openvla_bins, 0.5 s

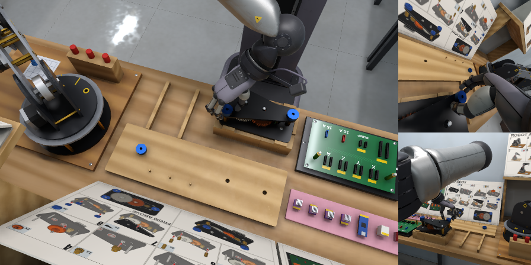R 65 -50 641, 2 42 91, -92 35 -15, 32, tips 15 18 104, 20 62 105, 5 64 105, -8 35 50. Base. Camera 661, -2 -42 -91

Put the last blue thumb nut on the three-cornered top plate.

122 123 117 128 127 126 97 127 130 128 128 126 128 128 126 128 128 127 131 128 128 128
